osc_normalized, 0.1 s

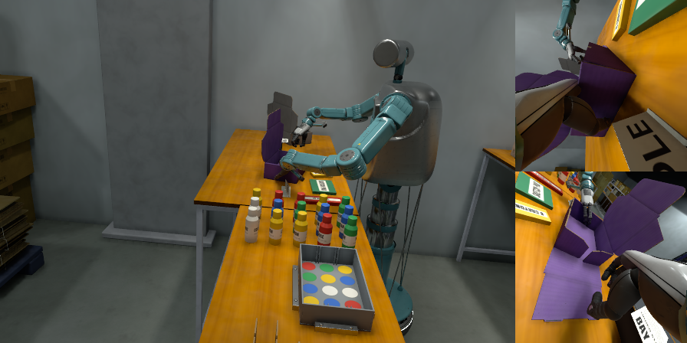R 484 -201 65, 7 12 -99, 51 85 14, 16, tips 17 25 106, 17 68 107, 6 44 74. L 511 165 21, 54 -23 -81, 4 97 -25, 6, tips 15 -37 123, 21 -57 124, 5 -59 125. Base. Camera 172 1833 658, 24 -91 -34, -96 -27 6

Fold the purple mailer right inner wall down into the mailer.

[0.002, -0.081, -0.085, -0.009, 0.005, -0.012, 0.65, 0.000, 0.000, 0.000, 0.000, 0.000, 0.000, 0.000, 0.000, 0.000, 0.000, 0.000, 0.000, 0.000, 0.000, 0.000, 1.00, 0.000, 0.000, 0.000, 0.000, 0.000, 0.000, 0.000, 0.000, 0.000, 0.000, 0.000, 0.000]
